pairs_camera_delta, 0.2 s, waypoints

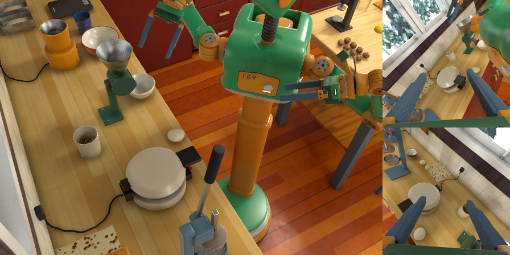R -112 -242 1168, -38 92 5, -92 -38 7, 80. L 264 -98 1043, -91 7 40, 34 -41 84, 80. Camera 1202, 0 -63 -77

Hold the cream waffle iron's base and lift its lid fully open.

L: grip=-4
